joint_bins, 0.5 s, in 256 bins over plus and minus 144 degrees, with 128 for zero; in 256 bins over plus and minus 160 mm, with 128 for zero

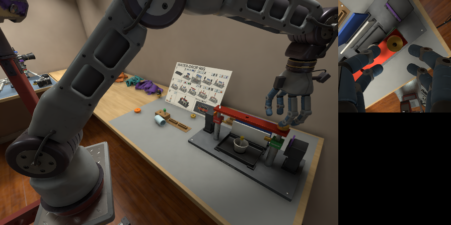R joints 13 40 67 0 72 96, 962 -148 1006, 1 0 -100, -32 -95 0, 44, tips 18 -30 147, 18 30 147, -18 30 146, -18 -29 146. Torso joints 353. Base. Camera 489 -401 1291, 30 80 -52, 92 -38 -6

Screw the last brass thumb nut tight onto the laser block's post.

128 128 128 128 128 128 90 128 128 128 128 128 128 128 128 128 128 128 128 128 134 130 129
